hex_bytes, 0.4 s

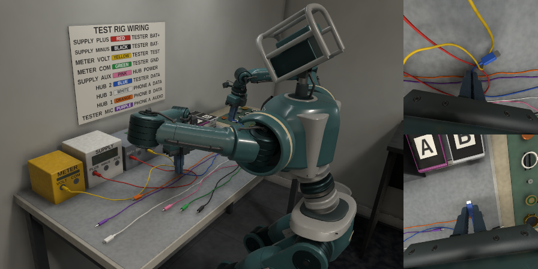R 163 519 1478, -15 98 10, 58 1 81, 11. L -59 589 1084, 1 100 -1, 77 0 63, 2. Base. Camera 611, 2 38 92, 100 -4 0

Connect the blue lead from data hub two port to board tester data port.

800800800800800800FFF7B57857F27FD69495EFF0800800800
